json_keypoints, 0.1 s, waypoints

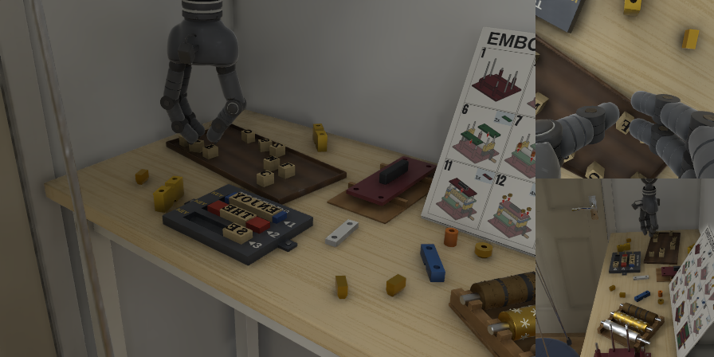R 708 14 67, -1 5 -100, -2 100 5, 10, tips 0 -17 177, 15 16 178, -15 16 178. Base. Camera -155 -378 423, 86 28 -43, 31 -95 -2
{"arm": {"points": [709.3, 8.7, 187.3, 708.2, -0.9, 66.7, 707.6, 29.3, 68.1], "thumb": [0.0, -17.1, 176.5], "index": [15.2, 15.6, 178.0], "middle": [-15.2, 15.8, 178.2]}, "base": [0.0, 0.0, 0.000]}

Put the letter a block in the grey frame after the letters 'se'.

{"arm": {"points": [750.9, 34.8, 186.8, 748.6, 24.6, 66.3, 752.8, 54.7, 67.5], "thumb": [0.0, -16.7, 176.7], "index": [15.2, 14.7, 177.9], "middle": [-15.2, 16.3, 178.1]}, "base": [0.5, 0.0, 0.000]}
